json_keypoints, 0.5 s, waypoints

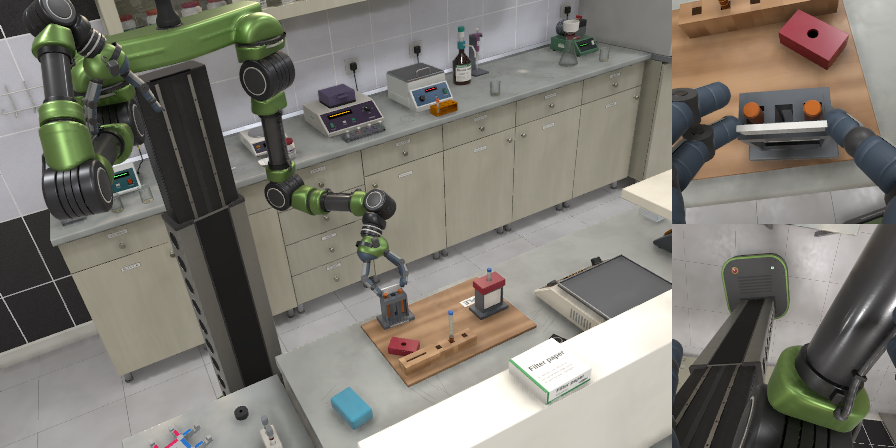R 249 -230 1628, 6 0 -100, 2 -100 0, 126, tips 0 -75 146, 12 74 147, -12 74 147. L 516 237 1040, 72 -16 -68, -37 -91 -18, 54, tips 0 34 145, 12 -41 147, -12 -34 148. Base. Camera 1487 -518 1995, -73 46 -51, 59 79 -13
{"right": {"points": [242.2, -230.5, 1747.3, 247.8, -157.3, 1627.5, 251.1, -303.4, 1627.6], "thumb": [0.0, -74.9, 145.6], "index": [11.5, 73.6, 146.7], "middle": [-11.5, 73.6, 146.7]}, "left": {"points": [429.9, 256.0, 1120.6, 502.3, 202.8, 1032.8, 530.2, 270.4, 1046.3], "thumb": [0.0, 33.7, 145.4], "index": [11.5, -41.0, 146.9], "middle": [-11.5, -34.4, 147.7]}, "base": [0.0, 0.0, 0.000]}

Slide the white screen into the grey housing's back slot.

{"right": {"points": [242.4, -229.6, 1747.5, 248.0, -156.5, 1627.6, 251.4, -302.5, 1627.7]}, "left": {"points": [428.4, 256.6, 1122.8, 503.8, 210.7, 1036.3, 525.5, 264.8, 1046.8], "thumb": [0.0, 30.2, 144.8], "index": [11.5, -40.6, 146.9], "middle": [-11.5, -27.7, 146.8]}, "base": [0.0, 0.1, 0.000]}
